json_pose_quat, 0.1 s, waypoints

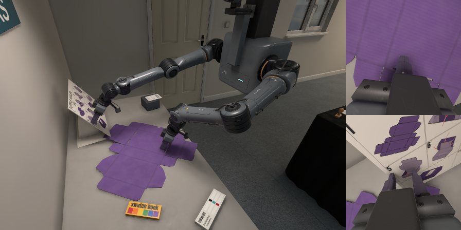R 834 -250 153, 50 -20 -84, -37 -93 -1, 42. L 520 -5 20, 34 -22 -92, -58 -82 -2, 0. Base. Camera 825 726 760, -38 -75 -55, -90 44 2
{"right": {"position": [0.834, -0.250, 0.153], "rotation": [0.050, 0.942, -0.184, 0.276], "gripper": 0.042}, "left": {"position": [0.520, -0.005, 0.020], "rotation": [0.054, 0.932, -0.298, 0.198], "gripper": 0.000}, "base": [0.000, 0.000, 0.000]}

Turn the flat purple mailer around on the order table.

{"right": {"position": [0.830, -0.255, 0.151], "rotation": [0.054, 0.941, -0.189, 0.277]}, "left": {"position": [0.505, -0.007, 0.006], "rotation": [0.058, 0.932, -0.307, 0.182], "gripper": 0.005}, "base": [0.000, 0.001, 0.001]}
